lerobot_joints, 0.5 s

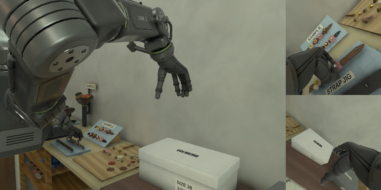R joints 36 121 -12 124 111 -64 26, 372 -372 419, 0 0 -100, 100 0 0, 81, tips 13 -10 103, 18 89 104, 3 90 105, -11 90 102, -24 88 86. L joints 85 80 -121 101 40 -24 57, 477 426 32, 4 2 -100, -100 2 -4, 6, tips 14 -25 90, 15 -48 92, 6 -38 52, -8 -34 48, -19 -33 43. Torso joints 758. Base. Camera -104 -767 494, 68 72 -13, 73 -68 2
{"right_j1.pos": 36.5, "right_j2.pos": 121.1, "right_j3.pos": -11.5, "right_j4.pos": 123.8, "right_j5.pos": 111.5, "right_j6.pos": -64.1, "right_j7.pos": 25.8, "right_grip.pos": 100, "right_thumb_x.pos": 12.5, "right_thumb_y.pos": -10.4, "right_thumb_z.pos": 103.3, "right_index_x.pos": 17.7, "right_index_y.pos": 89.0, "right_index_z.pos": 104.3, "right_middle_x.pos": 3.3, "right_middle_y.pos": 89.6, "right_middle_z.pos": 105.3, "right_ring_x.pos": -10.5, "right_ring_y.pos": 89.9, "right_ring_z.pos": 102.2, "right_little_x.pos": -23.7, "right_little_y.pos": 87.8, "right_little_z.pos": 85.8, "left_j1.pos": 84.5, "left_j2.pos": 80.3, "left_j3.pos": -120.6, "left_j4.pos": 101.5, "left_j5.pos": 39.5, "left_j6.pos": -23.8, "left_j7.pos": 56.6, "left_grip.pos": 7, "left_thumb_x.pos": 14.4, "left_thumb_y.pos": -25.0, "left_thumb_z.pos": 90.4, "left_index_x.pos": 15.2, "left_index_y.pos": -48.4, "left_index_z.pos": 92.0, "left_middle_x.pos": 5.8, "left_middle_y.pos": -38.0, "left_middle_z.pos": 52.4, "left_ring_x.pos": -8.2, "left_ring_y.pos": -33.9, "left_ring_z.pos": 47.6, "left_little_x.pos": -18.5, "left_little_y.pos": -33.0, "left_little_z.pos": 43.4, "t1.pos": 758.0, "forward.pos": 0.0, "left.pos": 0.0, "turn_left.pos": 0.0}

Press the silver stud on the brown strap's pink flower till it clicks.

{"right_j1.pos": 36.5, "right_j2.pos": 121.1, "right_j3.pos": -11.5, "right_j4.pos": 123.8, "right_j5.pos": 111.5, "right_j6.pos": -64.1, "right_j7.pos": 25.8, "right_grip.pos": 100, "right_thumb_x.pos": 12.5, "right_thumb_y.pos": -10.3, "right_thumb_z.pos": 103.3, "right_index_x.pos": 17.8, "right_index_y.pos": 89.0, "right_index_z.pos": 104.3, "right_middle_x.pos": 3.3, "right_middle_y.pos": 89.6, "right_middle_z.pos": 105.3, "right_ring_x.pos": -10.6, "right_ring_y.pos": 89.9, "right_ring_z.pos": 102.2, "right_little_x.pos": -23.7, "right_little_y.pos": 87.8, "right_little_z.pos": 85.8, "left_j1.pos": 88.2, "left_j2.pos": 80.6, "left_j3.pos": -122.0, "left_j4.pos": 101.1, "left_j5.pos": 51.0, "left_j6.pos": -25.5, "left_j7.pos": 46.8, "left_grip.pos": 5, "left_thumb_x.pos": 14.4, "left_thumb_y.pos": -27.7, "left_thumb_z.pos": 90.4, "left_index_x.pos": 14.3, "left_index_y.pos": -51.7, "left_index_z.pos": 92.1, "left_middle_x.pos": 4.8, "left_middle_y.pos": -37.7, "left_middle_z.pos": 59.0, "left_ring_x.pos": -8.2, "left_ring_y.pos": -33.8, "left_ring_z.pos": 54.0, "left_little_x.pos": -17.4, "left_little_y.pos": -33.0, "left_little_z.pos": 47.5, "t1.pos": 758.0, "forward.pos": -0.1, "left.pos": 0.2, "turn_left.pos": 0.0}
